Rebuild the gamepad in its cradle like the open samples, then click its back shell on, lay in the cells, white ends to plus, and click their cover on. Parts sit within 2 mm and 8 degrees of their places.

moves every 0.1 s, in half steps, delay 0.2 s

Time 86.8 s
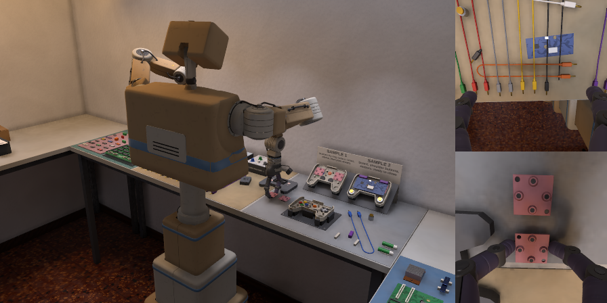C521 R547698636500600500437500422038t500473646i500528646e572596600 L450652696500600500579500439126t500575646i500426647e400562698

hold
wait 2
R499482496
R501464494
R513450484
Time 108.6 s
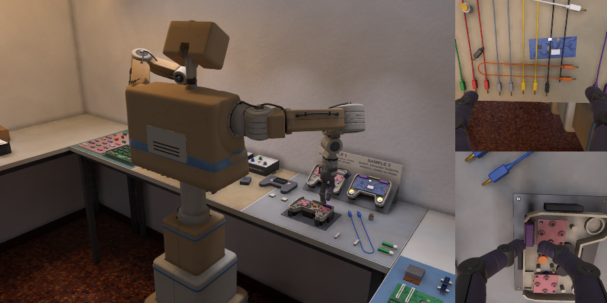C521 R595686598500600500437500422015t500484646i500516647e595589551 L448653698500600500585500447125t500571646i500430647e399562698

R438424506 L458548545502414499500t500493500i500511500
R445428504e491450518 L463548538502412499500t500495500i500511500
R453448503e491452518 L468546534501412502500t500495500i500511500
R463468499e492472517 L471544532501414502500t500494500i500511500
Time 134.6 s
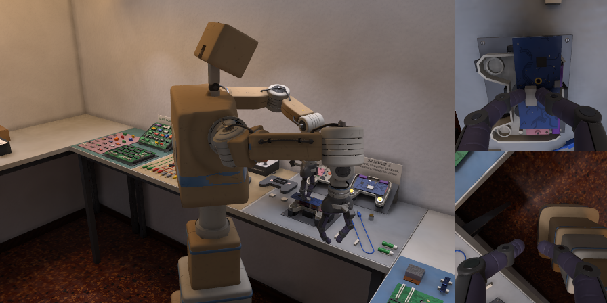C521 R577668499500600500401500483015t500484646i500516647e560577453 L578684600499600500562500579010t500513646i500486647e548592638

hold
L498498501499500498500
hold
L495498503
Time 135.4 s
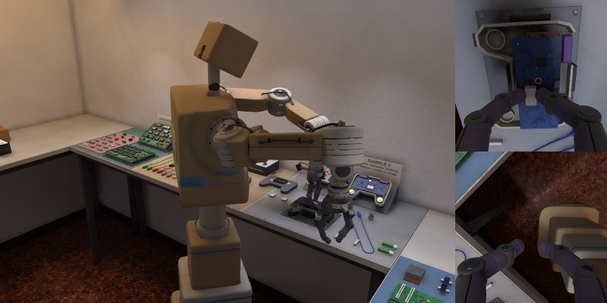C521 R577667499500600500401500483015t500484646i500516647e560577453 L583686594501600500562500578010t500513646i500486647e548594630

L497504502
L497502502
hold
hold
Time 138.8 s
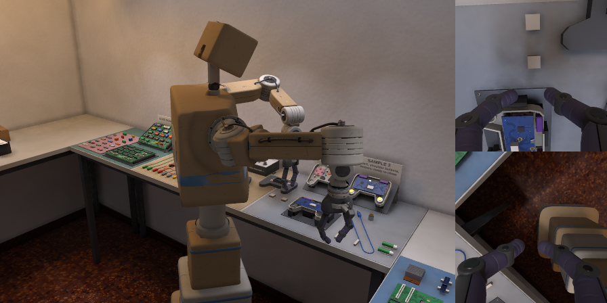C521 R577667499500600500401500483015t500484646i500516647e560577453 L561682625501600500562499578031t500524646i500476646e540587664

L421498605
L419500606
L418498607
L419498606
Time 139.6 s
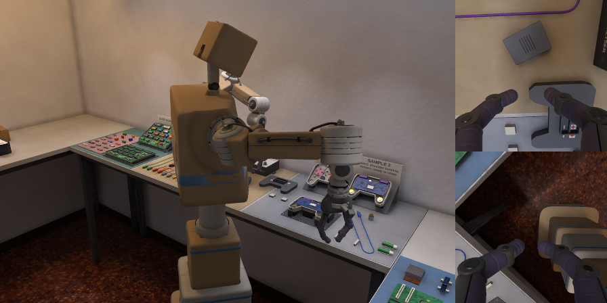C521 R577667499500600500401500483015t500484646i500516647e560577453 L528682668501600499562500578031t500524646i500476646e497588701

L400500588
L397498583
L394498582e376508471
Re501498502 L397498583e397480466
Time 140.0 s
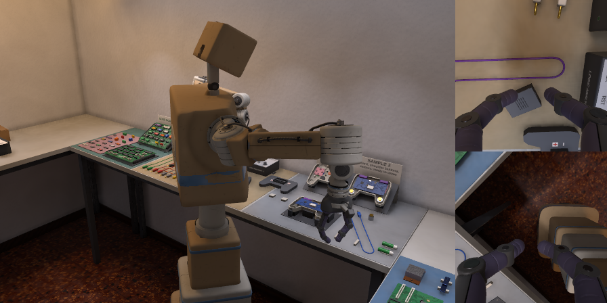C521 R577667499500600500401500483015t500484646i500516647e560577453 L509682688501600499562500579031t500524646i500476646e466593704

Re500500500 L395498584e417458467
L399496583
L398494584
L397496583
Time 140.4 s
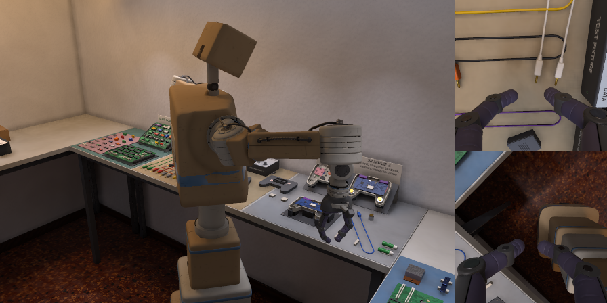C521 R576667499500600500401500483015t500484646i500516647e560577453 L488683705500600499562500579031t500524646i500476646e443591697

L397498580
L395498581
L397498580e495496496
L397500580e513502508
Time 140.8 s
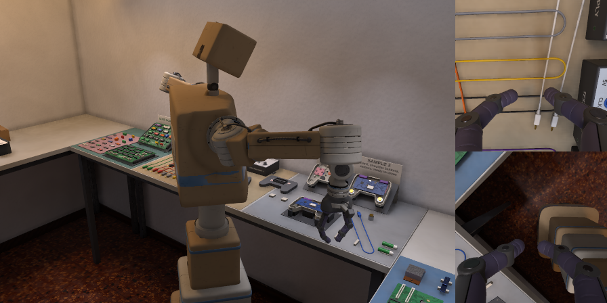C521 R576667499500600500401500483015t500484646i500516647e560577453 L467682722501600499562500579031t500524646i500476646e433587691

L401506579e524508518
L414516569
L427526557
L449530539
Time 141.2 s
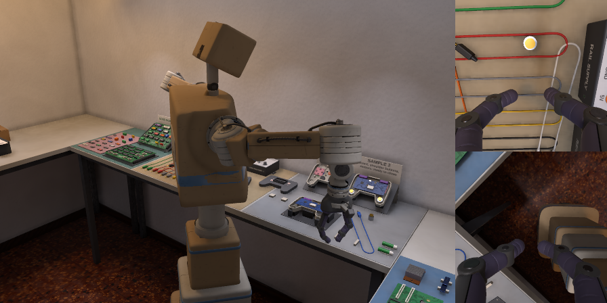C521 R576667499500600500401500483015t500484646i500516647e560577453 L447684739501600499562500579031t500524646i500476646e435586692

L468530524
L487518509
hold
hold
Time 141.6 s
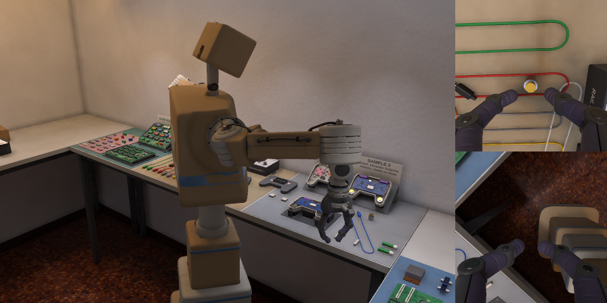C521 R577667499500600500401500483015t500484646i500516647e560577453 L438690747501600499562500579031t500524646i500476646e443592697

L499496498
hold
hold
hold
hold
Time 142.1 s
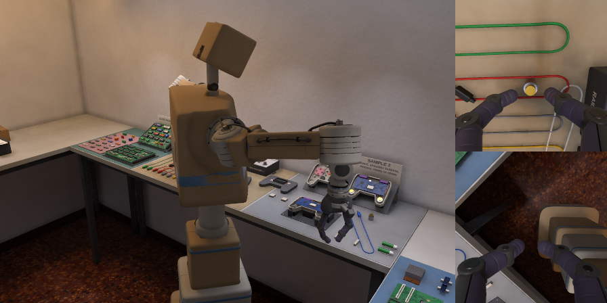C521 R577667499500600500401500483015t500484646i500516647e560577453 L438690747500600500562500579031t500524646i500476646e444593697

L499496496
L503496493
hold
hold
hold
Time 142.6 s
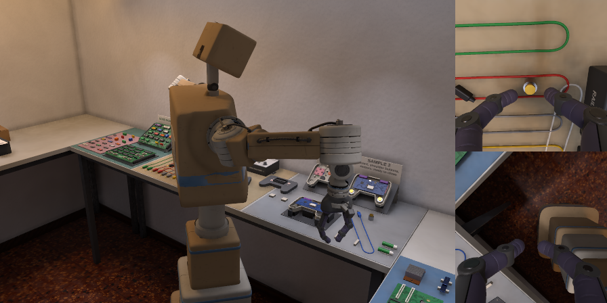C521 R577667499500600500401500483015t500484646i500516647e560577453 L438690747500600500562500579031t500524646i500476646e443593697

L497508495t500494500i500505500
L498518494
L499520496t500494500
L501516497t500494500i500505500
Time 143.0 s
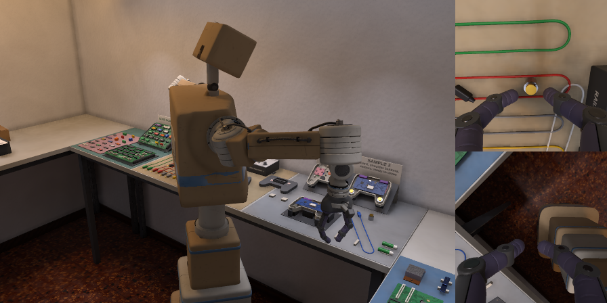C521 R577667499500600500401500483015t500484646i500516647e560577453 L438692746500600500562500579026t500521646i500478646e443593697

L499508498t500494500i500504500
Lt500494500i500505500
Lt500494500i500505500
Lt500498499i500502499
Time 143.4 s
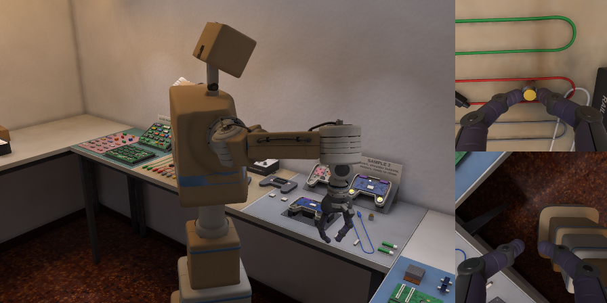C521 R577667499500600500401500483015t500484646i500516647e560577453 L438695746500600500562500579014t500513646i500483646e444595697

Lt500498498i500503498
hold
hold
Li500503499
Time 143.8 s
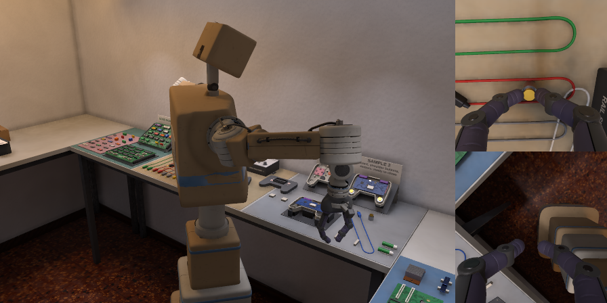C521 R577667499500600500401500483015t500484646i500516647e560577453 L438695746500600500562500579012t500512646i500484646e444595697

hold
L498490497
L501482494
L513460484
L531440471
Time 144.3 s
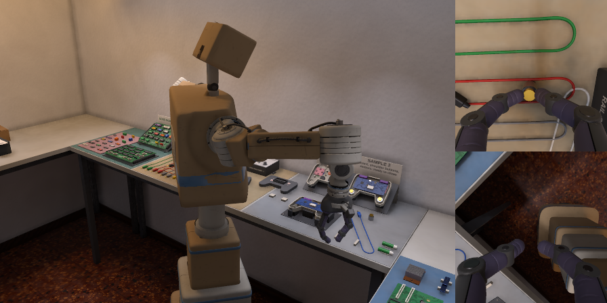C521 R577667499500600500401500483015t500484646i500516647e560577453 L438695746500600500562500579012t500512646i500484646e444595697

L557434449
L583448429e455472470
L598468416e463492474
L603486413e478506486
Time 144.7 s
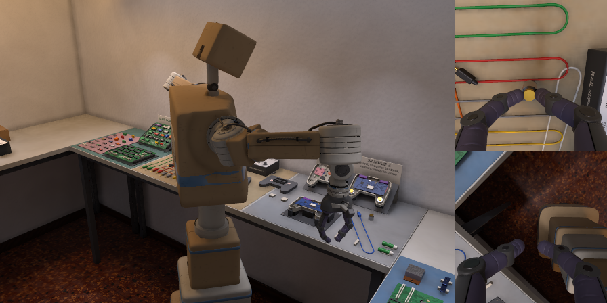C521 R576667499500600500401500483015t500484646i500516647e560577453 L444685741500600500562500579012t500512646i500484646e437587693

L603496413
L605498412
L605498412
L606496411e547502531
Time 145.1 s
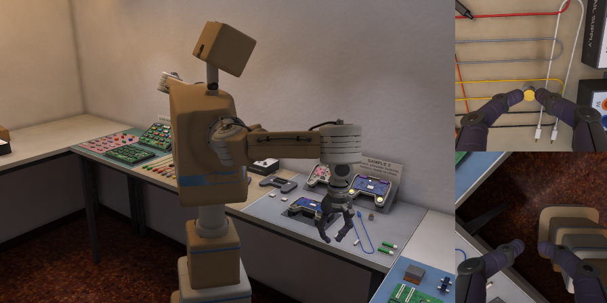C521 R577667499500600500401500483015t500484646i500516647e561576453 L465681724500600501562499579012t500512646i500484646e431586690

L605498409
L602498409
L602498411
L602498411
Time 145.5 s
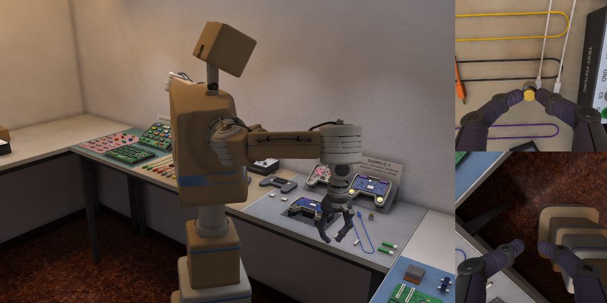C521 R577667499500600500401500483015t500484646i500516647e560577453 L486681706500600501562499579012t500512646i500484646e440587695

L603498413
L603496410
L598496409
L593496403e651514494
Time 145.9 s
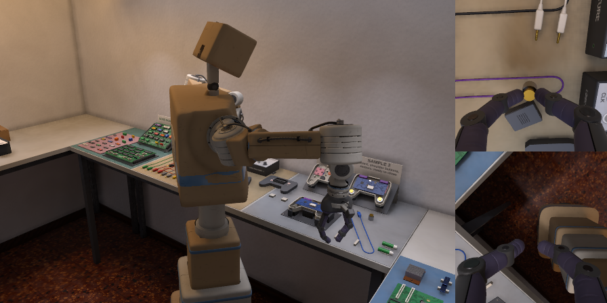C521 R577667499500600500401500483015t500484646i500516647e560577453 L508681688500600501562500578012t500512646i500484646e462592703

L583498395e651496480
L575496391e656474462
L568496379e656464442
Re501498502 L560494379e645468425
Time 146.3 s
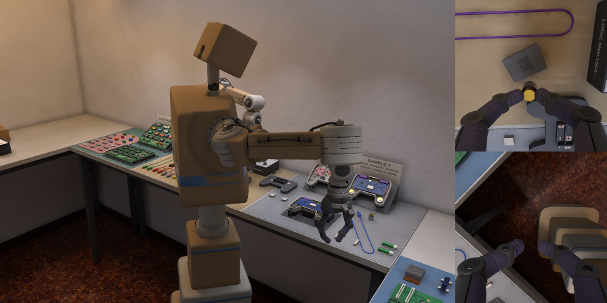C521 R577667499500600500401500483015t500484646i500516647e560577453 L527681669500600500562500579012t500512646i500484646e491595702

L558496376e634470409
L556498380e615480402
L558496379e601488393
L556498380
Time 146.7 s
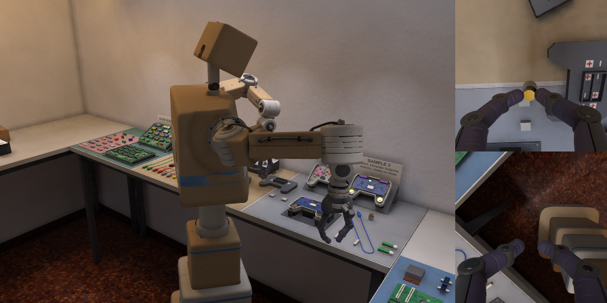C521 R577668499500600500401500483015t500484646i500516647e560576453 L540681645500600501562499579012t500512646i500484646e521588687

L556496377
L553498379
L549498391
L543498407
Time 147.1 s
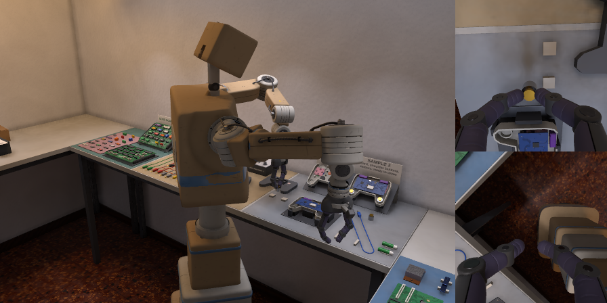C521 R577667499500600500401500483015t500484646i500516647e560576453 L553681620500600501562500579012t500512646i500484646e540587664

L534500429
L523502448
L511502473
hold
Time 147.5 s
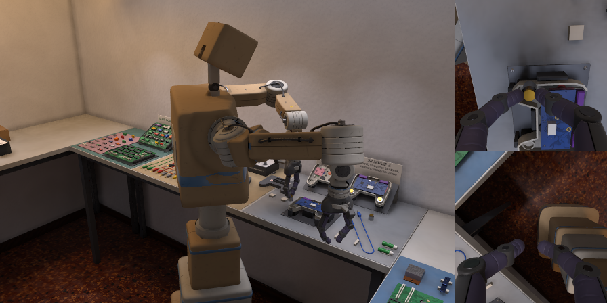C521 R577668499500600500401500483015t500484646i500516647e560576453 L562681600500600501562500579012t500512646i500484646e547589645

hold
hold
hold
hold
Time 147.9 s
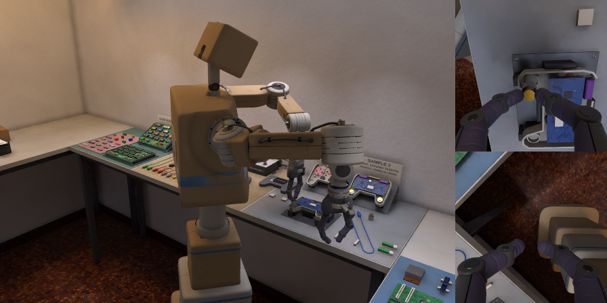C521 R577667499500600500401500483015t500484646i500516647e560576453 L564682596500600500562500579012t500512646i500484646e547590641

L496498505
hold
hold
hold
L498508504
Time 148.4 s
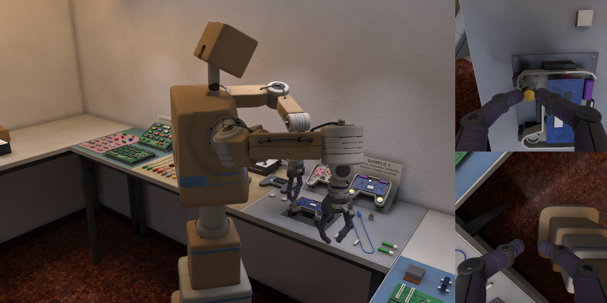C521 R577668499500600500401500483015t500484646i500516647e560576453 L563682597500600500562500579012t500512646i500484646e547590642

L499518506
L499522506
L497518502
L496516501
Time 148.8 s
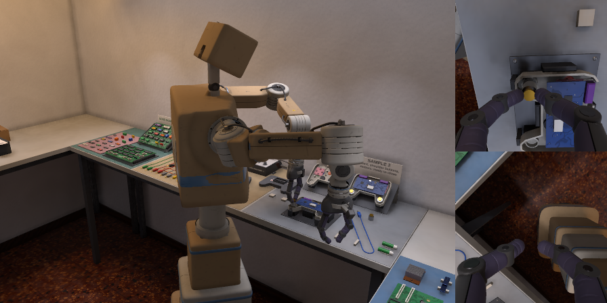C521 R577668499500600500401500483015t500484646i500516647e560576453 L564685597500600500562500579012t500512646i500484646e547591642

L498510501
L498504501
hold
hold
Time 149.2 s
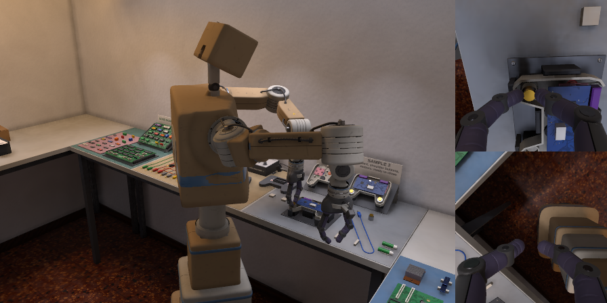C521 R577668499500600500401500483015t500484646i500516647e560576453 L564688597500600500562500579012t500512646i500484646e547594641

L497498502
Lt500499500
Li500501500
Lt500501500i500499500
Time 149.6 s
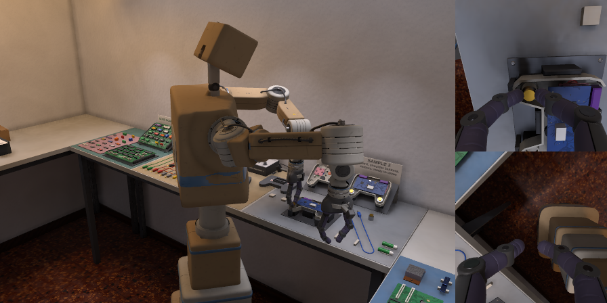C521 R577667499500600500401500483015t500484646i500516647e560576453 L564688597500600500562500579012t500512646i500484646e547594641

Lt500502500i500498500
Li500498500
hold
Lt500503500i500501500
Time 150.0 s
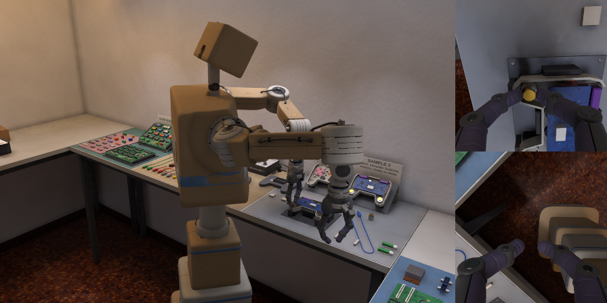C521 R577668499500600500401500483015t500484646i500516647e560576453 L564688597500600500562500579015t500514646i500482646e547594641

Lt500503500
Li500501500
hold
hold
R501500473t500492500i500508500 L497482502
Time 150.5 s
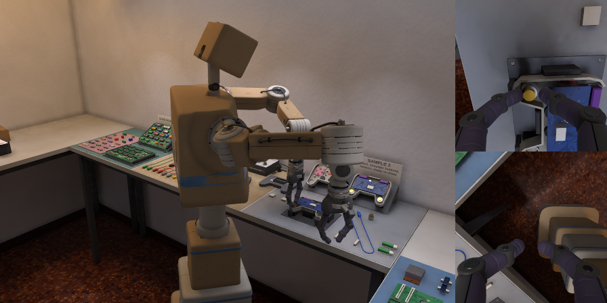C521 R577668499500600500401500483015t500484646i500516647e560576453 L564688597500600500562500579018t500517646i500483646e547594641

R506506441500502500500 L495468506
R510516411500506500500 L486464533e495472535
R511528396500508500500 L476472567e486474568
R513538387499508498500 L467478597e474476593
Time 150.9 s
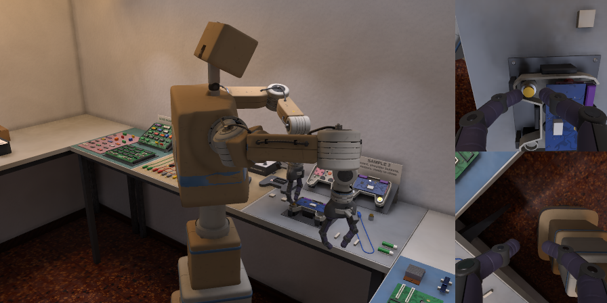C521 R578669491500600500401500484028t500477646i500522647e557578448 L563684598500600500562500579018t500518646i500483646e547592642

R513542387499508498500 L462480608
R513540384499510498500 L463470610
R514538382499510498500 L463462605
R515534376497510499500 L463452605e436450587
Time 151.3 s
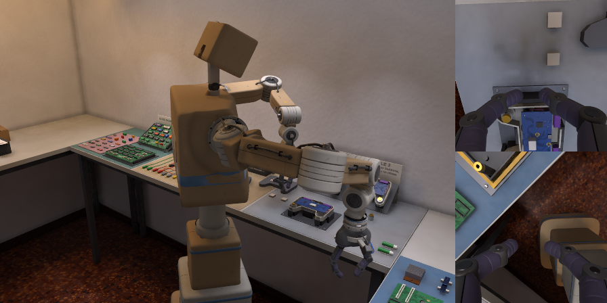C521 R581677468500600501400500490031t500476646i500524647e546584436 L557680617501600500562500579018t500518646i500483646e542587660

R515524376497510499500 L463452602e431446576
R515510376499510498500 L466458603e424460573
R515496381499510498500 L468466595
R514488393499508498500 L472478577
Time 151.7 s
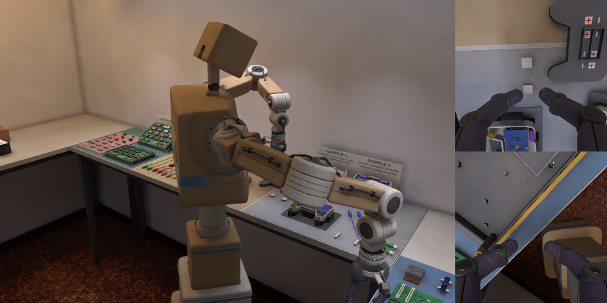C521 R584684442499600501400499497031t500476646i500524647e539589431 L550671638501600500562500579018t500518646i500483646e529578679

R512488404497506499500 L478488561
R511490427 L488496535
R509492446
R504494473e514510507
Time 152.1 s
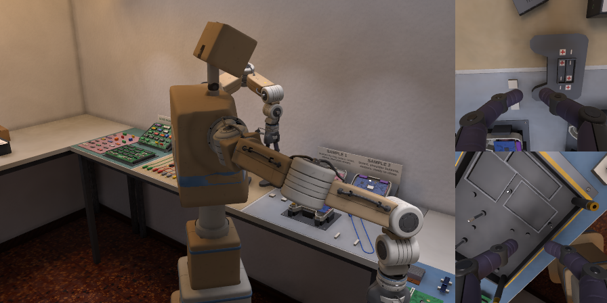C521 R587683420499600501400499503031t500476646i500524647e538589431 L546667653501600500562500579018t500518646i500483646e515576690

R499496491499502498500
hold
hold
hold
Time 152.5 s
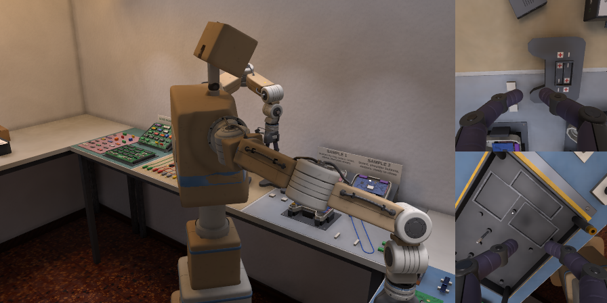C521 R588682415500600500400500503031t500476646i500524647e541591432 L546667653500600500562500579018t500518646i500483646e514576691

hold
R499496506
R497496507
hold
hold
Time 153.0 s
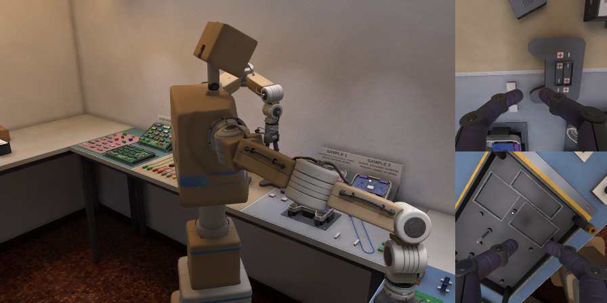C521 R588682415500600500400500503031t500476646i500524647e541591432 L546667654500600500562500579018t500518646i500483646e514576691

hold
B500500502
B500502508
B499505518
L497498502 B499508529
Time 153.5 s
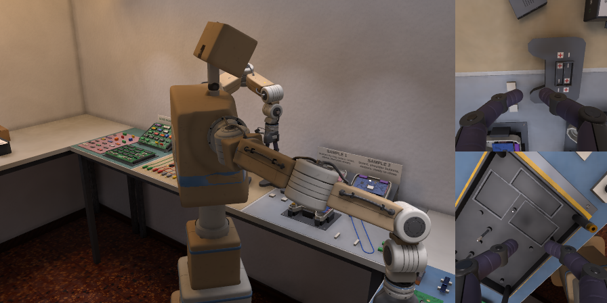C521 R588682416500600500400500503031t500476646i500524647e541591432 L545667654500600500562500579018t500518646i500483646e514576691

B499510539
B499513549
B498515558
B497517566
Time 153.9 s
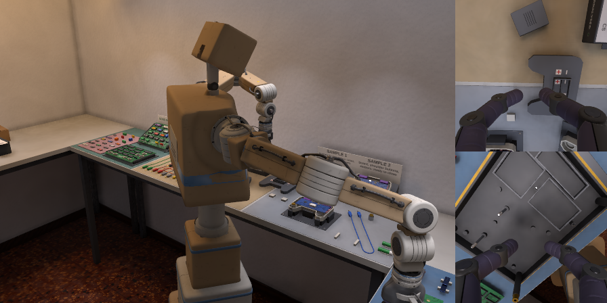C521 R597682427500600500400500496031t500476646i500524647e549591439 L537667661500600500556500583018t500518646i500483646e503576696

B497518572
B497520578
B497521580
B496522585
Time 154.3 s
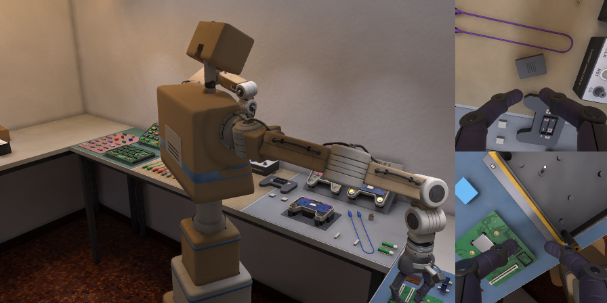C521 R617682456500600500402500478031t500476646i500524647e568591459 L516667675500600500540500592018t500518646i500483646e476576703

B496522585
B496522585
B496521582
B497521580
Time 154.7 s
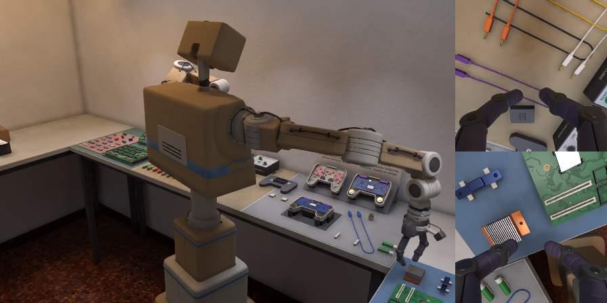C521 R635682499500600500411500455031t500476646i500524647e586591491 L485667688500600500517500599018t500518646i500483646e439576706

B497520577
B497518571
B497516563
B498515556
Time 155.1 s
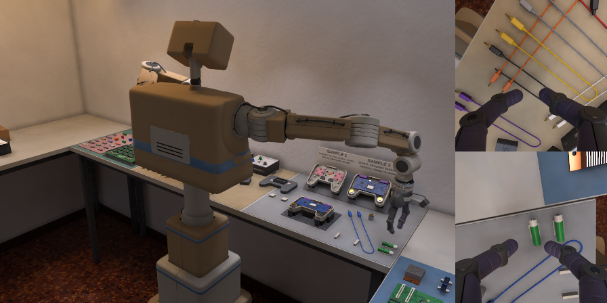C521 R642682544500600500423500436031t500476646i500524647e596591524 L452667693500600500494500600018t500518646i500483646e404576700

B498513549
B499510538
B499507529
B500504518
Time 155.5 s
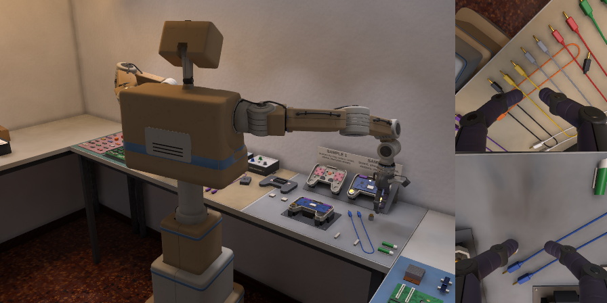C521 R640682576500600500435500424031t500476646i500524647e598591549 L429667692500600500478500597018t500518646i500483646e380576691

hold
hold
hold
hold
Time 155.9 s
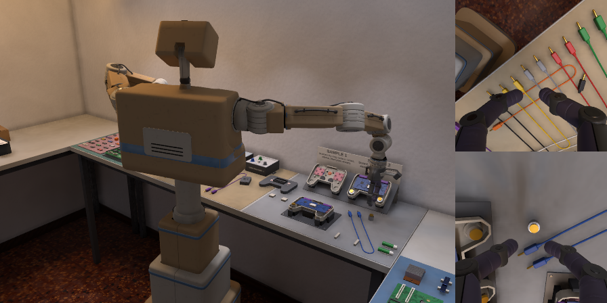C521 R638682587500600500439500421031t500476646i500524647e598591558 L421667691500600500472500596018t500518646i500483646e372576687

hold
R496500498
R497522495
R497542492500502500500
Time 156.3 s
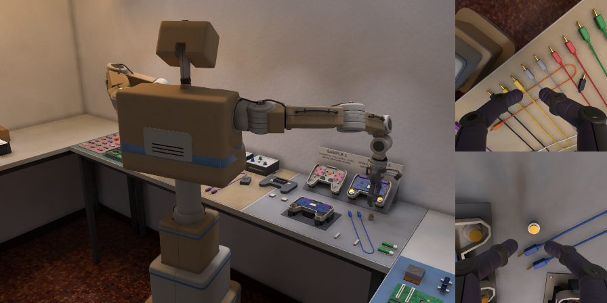C521 R639682587500600500439500421031t500476646i500524647e598591558 L421667691500600500472500596018t500518646i500483646e372576687

R497536492
R496518491
R497504492
hold
